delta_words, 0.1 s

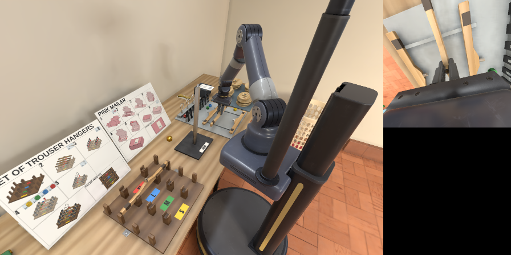R 219 699 1097, -2 100 -3, -87 0 48, 11. Base. Camera 776, 2 60 80, 100 -4 0

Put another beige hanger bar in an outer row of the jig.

R left 33 up 44 near 2 close 11 B500500500
